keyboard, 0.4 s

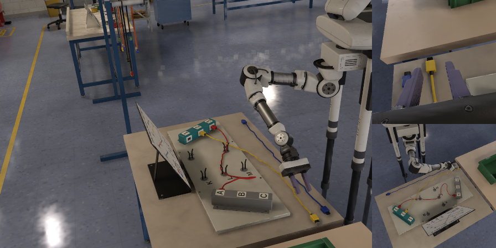R 391 973 1249, 20 60 -78, -97 -1 -25, 37. Base. Camera 1080, -4 46 89, 100 8 0

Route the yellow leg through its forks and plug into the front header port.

> d16 f48 s24 q1
